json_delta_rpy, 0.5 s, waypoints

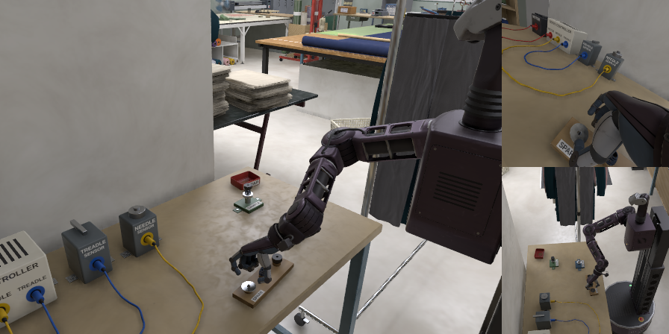R 389 210 45, -7 33 -94, 98 22 0, 28, tips 13 11 91, 13 68 91, 5 36 63, -9 34 55, -18 33 49. Base. Camera -49 740 667, 57 -69 -44, -76 -64 2

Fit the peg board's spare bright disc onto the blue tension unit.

{"arm": {"position": {"x": -0.3, "y": 1.8, "z": -21.5}, "thumb": {"thumb_x": -0.2, "thumb_y": -0.6, "thumb_z": 0.0}, "index": {"index_x": 0.2, "index_y": 0.4, "index_z": 0.1}, "middle": {"middle_x": 0.0, "middle_y": 0.0, "middle_z": -0.8}, "ring": {"ring_x": 0.0, "ring_y": -0.1, "ring_z": 0.0}, "little": {"little_x": 0.6, "little_y": -0.1, "little_z": -0.7}}, "base": {"forward": 0.0, "left": -0.1, "turn_left": 0.0}}
